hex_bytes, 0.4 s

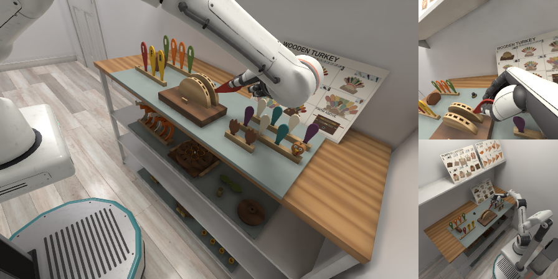R 125 260 623, -57 58 58, 67 -8 74, 8, tips 21 51 177, 28 81 178, 6 80 177, -14 57 94, -31 56 85. Base. Camera 1297, 8 65 76, 99 -12 0

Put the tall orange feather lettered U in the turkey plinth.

80C81268B800800800D487FF7D48008358397FF81983680C800800800800800800800800800
